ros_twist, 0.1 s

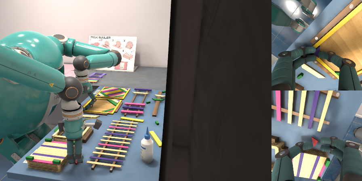R 340 -449 826, 1 0 -100, 12 -99 0, 17, tips 0 -18 129, 12 16 131, -12 16 130. L 273 -46 808, -1 0 -100, 84 54 -1, 5, tips 0 13 130, 12 -10 131, -12 -8 130. Base. Camera 522 -1040 1272, 1 94 -34, 100 -1 0

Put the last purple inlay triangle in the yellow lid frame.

right_twist: {linear: {x: 0.000, y: 0.000, z: 0.000}, angular: {x: 0.00, y: 0.00, z: 0.00}}
right_gripper: {position: 0.017}
right_thumb: {thumb_x: 0.000, thumb_y: 0.000, thumb_z: 0.000}
right_index: {index_x: 0.000, index_y: 0.000, index_z: 0.000}
right_middle: {middle_x: 0.000, middle_y: 0.000, middle_z: 0.000}
left_twist: {linear: {x: -0.004, y: -0.004, z: 0.000}, angular: {x: 0.00, y: 0.00, z: 0.00}}
left_gripper: {position: 0.000}
left_thumb: {thumb_x: 0.000, thumb_y: 0.000, thumb_z: 0.000}
left_index: {index_x: 0.000, index_y: 0.000, index_z: 0.000}
left_middle: {middle_x: 0.000, middle_y: 0.000, middle_z: 0.000}
cmd_vel: {linear: {x: 0.000, y: 0.000}, angular: {z: 0.00}}
